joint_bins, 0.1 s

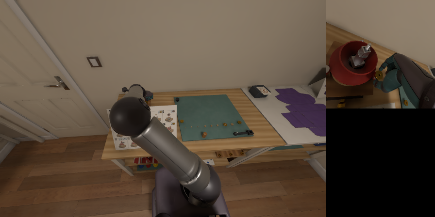R joints -59 46 -43 87 0 32 55, 604 234 159, 1 0 -100, 93 -37 0, 18, tips 16 24 124, 15 69 125, 7 45 69, -10 41 62, -22 41 56. Torso joints 727. Base. Camera 20 150 759, 65 -5 -76, -8 -100 0

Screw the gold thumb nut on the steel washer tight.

128 128 128 128 128 128 128 35 124 131 128 133 125 128 128 128 128 128 128 128 128 128 128 128 128 128 128
